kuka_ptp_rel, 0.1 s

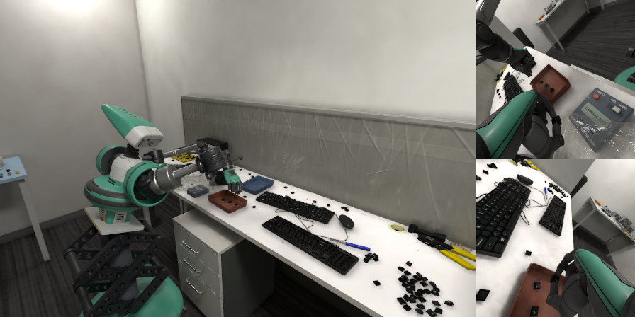R joints 141 42 -127 101 93 -105 151, 534 -289 81, 0 1 -100, -22 -98 -1, 4, tips 18 33 107, 18 59 107, 6 45 64, -10 42 58, -22 41 52. L joints 92 22 -63 82 99 -82 -47, 547 -31 79, 0 0 -100, 22 98 0, 3, tips 17 -33 106, 18 -59 108, 6 -44 65, -10 -42 57, -22 -41 53. Torso joints 106. Base. Camera -284 -1182 702, 65 69 -33, 73 -69 -1

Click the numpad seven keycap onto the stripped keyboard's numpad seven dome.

R: PTP_REL {A1 -0.02, A2 -0.05, A3 0.01, A4 -0.04, A5 0.01, A6 -0.01, A7 0.00}
R: GRIP(0.0)
L: GRIP(0.0)
SET_base({forward -2.4, left -21.6, turn_left 0.22})
